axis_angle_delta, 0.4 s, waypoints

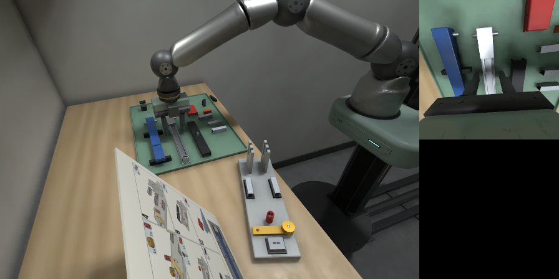R 703 -177 24, 0 0 -100, -100 2 0, 45. Camera 801 447 469, -26 -74 -62, -94 35 -2

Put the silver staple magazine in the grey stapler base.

position: 0.0 0.0 -0.4
